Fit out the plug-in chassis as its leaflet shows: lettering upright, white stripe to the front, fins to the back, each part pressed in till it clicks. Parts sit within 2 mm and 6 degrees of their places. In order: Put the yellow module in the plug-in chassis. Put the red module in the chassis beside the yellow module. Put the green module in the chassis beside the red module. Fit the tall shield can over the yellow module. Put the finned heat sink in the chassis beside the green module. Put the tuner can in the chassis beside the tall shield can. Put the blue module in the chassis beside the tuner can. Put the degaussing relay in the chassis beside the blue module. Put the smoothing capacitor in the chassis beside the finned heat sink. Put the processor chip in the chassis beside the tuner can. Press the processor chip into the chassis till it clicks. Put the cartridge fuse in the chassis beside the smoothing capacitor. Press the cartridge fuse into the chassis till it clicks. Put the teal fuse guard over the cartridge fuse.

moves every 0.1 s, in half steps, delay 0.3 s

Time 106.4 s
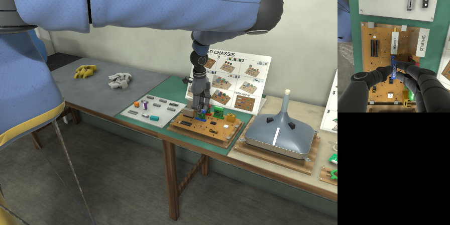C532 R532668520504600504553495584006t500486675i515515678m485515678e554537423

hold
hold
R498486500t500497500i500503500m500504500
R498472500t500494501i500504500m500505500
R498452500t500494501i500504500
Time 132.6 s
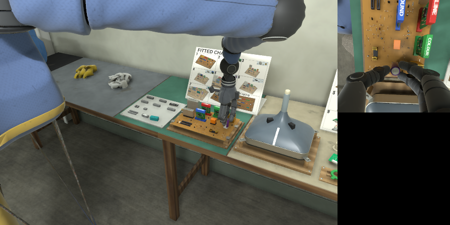C532 R559671501501600501554499584019t500480675i515521677m485521677e559535404

R498476500t500497501i500502500m500502500
R498486500t500496502i500502501m500502501
Rt500496502i500502501m500503501
Rt500497501i500502501
hold
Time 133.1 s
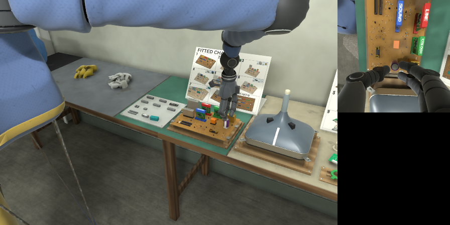C532 R559665501501600501554498584022t500478675i515522677m485522677e559531403

Rt500498500m500501500
R496496498t500490503i500510503m500510503
Rt500469507i500531506m500528506
Rt500451505i500547504m500550504
Rt500448498i500555497m500552498
Rt500462494i500539494
Rt500479494i500522494m500522494
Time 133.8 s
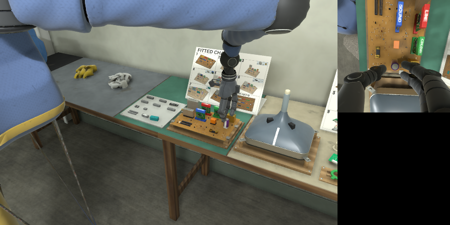C532 R559665501501600501554499584063t500456682i515542683m485541683e559531403

Rm500511497
Ri500503499
R498496500t500503499i500496500m500496500
R496486500500494500500t500511499i500488500m500488500
R494472503500488500500t500511500i500488500m500488500
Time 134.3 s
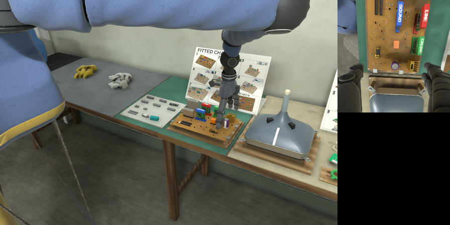C532 R559665501501600501554499584152t500409677i515590678m485590678e559531403

R489454509500480498500t500511499i500489499m500490499
R480442518500472498500t500508500i500489500m500489500
R464430536498462500500t500507500i500489500m500489500
R450428552498454500500t500506500i500488500m500488500e494454553
R435436570498448500500t500506500i500489500m500489500
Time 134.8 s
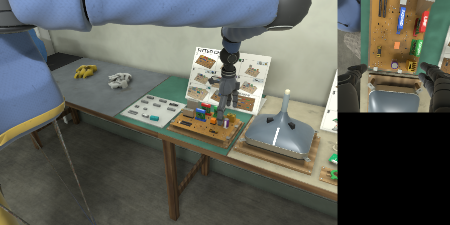C532 R558659502501600501544498590131t500422677i515575678m485575678e560527403

R426450577498446500500t500507500i500488500m500489500
R421468581498446500500t500508500i500488500m500488500
R421480583500446500500t500509500i500488500m500488500e475486595
R419488586500446500500t500509500i500488496m500488497
R419494586500448500500t500509500i500488490m500488491
